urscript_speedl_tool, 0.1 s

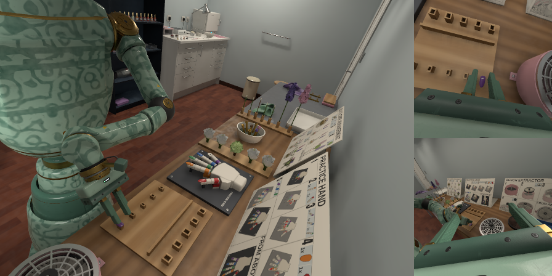R -404 211 183, 97 20 13, 14 -5 -99, 110. L -139 512 374, 52 81 -28, -48 1 -88, 24. Base. Camera 572, 9 53 84, 98 -18 0

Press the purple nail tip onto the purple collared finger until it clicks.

speedl(in_tool([0.000, 0.000, 0.000, 0.00, 0.00, 0.00]), a=5) # right
rq_move(0) # right
speedl(in_tool([0.000, 0.000, 0.000, 0.00, 0.00, 0.00]), a=5) # left
rq_move(200) # left
set_base([0.000, 0.000, 0.00])
